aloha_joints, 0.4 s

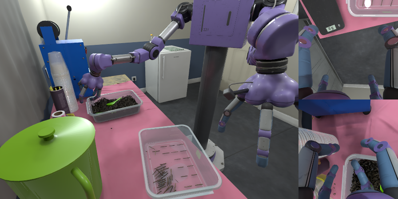R joints 43 17 50 17 -97 -86, 733 -571 837, 13 -45 -88, -24 85 -47, 50, tips 0 -45 179, 60 0 186, 0 24 179, -59 0 185. L joints 56 3 55 41 -137 136, 762 347 984, 5 20 -98, 1 -98 -20, 195, tips 0 110 179, 110 0 179, 0 -110 179, -110 0 179. Camera 1220 286 1276, -71 -53 -46, -59 81 -1
[0.976, 0.056, 0.955, 0.724, -2.387, 2.370, 1.00, 0.000, 0.110, 0.179, 0.110, 0.000, 0.179, 0.000, -0.110, 0.179, -0.110, 0.000, 0.179, 0.748, 0.297, 0.868, 0.292, -1.696, -1.505, 0.26, 0.000, -0.045, 0.179, 0.060, 0.000, 0.186, 0.000, 0.024, 0.179, -0.059, 0.000, 0.185]

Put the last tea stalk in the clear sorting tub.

[0.976, 0.056, 0.955, 0.724, -2.387, 2.370, 1.00, 0.000, 0.110, 0.179, 0.110, 0.000, 0.179, 0.000, -0.110, 0.179, -0.110, 0.000, 0.179, 0.752, 0.300, 0.877, 0.299, -1.710, -1.504, 0.25, 0.000, -0.045, 0.179, 0.052, 0.000, 0.185, 0.000, 0.023, 0.178, -0.052, 0.000, 0.184]
